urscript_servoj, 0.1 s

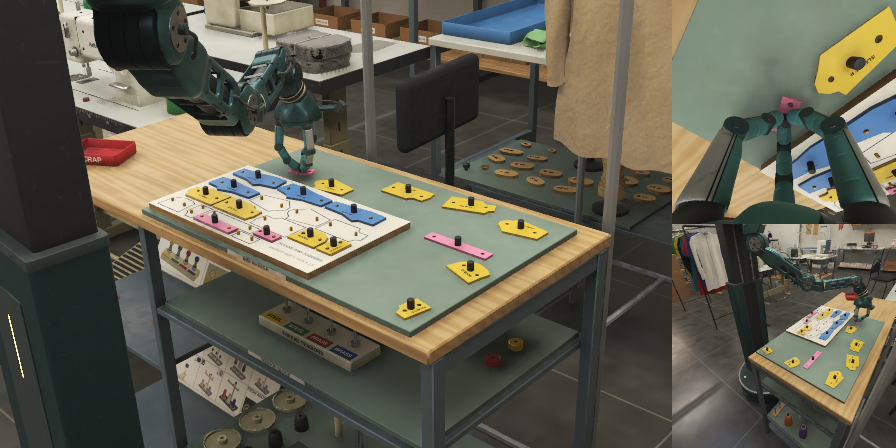R joints -36 48 51 -13 -61 -160, 582 346 43, 0 0 -100, -94 -33 0, 6, tips 0 -10 152, 11 6 152, -10 6 152. Torso joints 635. Base. Camera -479 -1097 725, 56 71 -42, 77 -64 -5
servoj([-0.6370, 0.8422, 0.8827, -0.2213, -1.0605, -2.7982])
rq_move(245)
set_thumb([0.000, -0.010, 0.152])
set_index([0.011, 0.006, 0.152])
set_middle([-0.010, 0.006, 0.152])
set_torso([0.635])
set_base([0.000, 0.000, 0.0000])

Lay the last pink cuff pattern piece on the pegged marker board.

servoj([-0.6377, 0.8361, 0.9522, -0.2143, -1.1230, -2.8128])
rq_move(255)
set_thumb([0.000, 0.003, 0.145])
set_index([-0.006, -0.003, 0.142])
set_middle([0.007, -0.004, 0.141])
set_base([0.000, 0.000, 0.0004])
